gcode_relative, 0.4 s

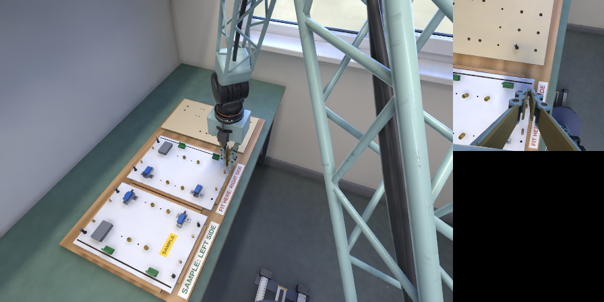R 525 422 67, 0 0 -100, 0 -100 0, 6. Camera 50 239 750, 59 24 -78, 38 -93 0

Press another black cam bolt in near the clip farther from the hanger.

G91 G1 X0.0 Y0.5 Z-18.0 A0.0 B0.0 C0.0 S0.0
